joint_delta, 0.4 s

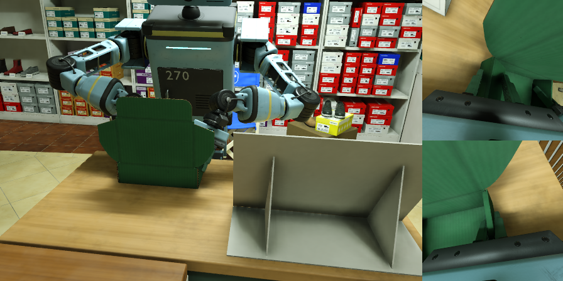R joints 98 33 -101 108 32 -73 90, 558 -127 27, 65 -2 -76, -1 -100 1, 9. L joints 76 35 -67 107 41 -67 73, 564 93 58, 55 -31 -77, -1 -93 36, 41. Torso joints 456. Base. Camera 1448 227 494, -92 -9 -37, -11 99 2

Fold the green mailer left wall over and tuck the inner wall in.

R494497495501474498513499 L519450428496358383513481 B500500500
